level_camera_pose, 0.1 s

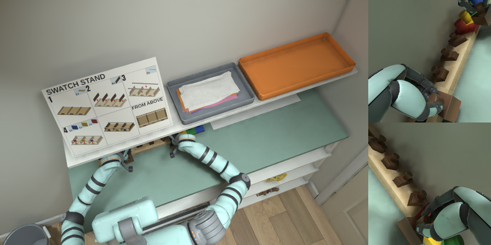R -110 1363 734, -6 99 11, -52 -13 84, 12, tips 13 27 105, 18 52 105, 3 51 106. L -330 1364 661, 2 99 13, -15 13 -98, 11, tips 14 -26 104, 19 -50 105, 3 -49 105. Base. Camera 1449, -3 85 53, 100 4 0
R473841434494599511448487584012t500500500i500500500m500500500 L417841415502599513485513402011t500500500i500500500m500500500 B500500500

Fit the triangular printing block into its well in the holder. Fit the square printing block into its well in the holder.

R473841434493599511448487584000t500512497i500494498m501495498 L418841415502599513485513402000t501485495i499510496m501505497 B500535500
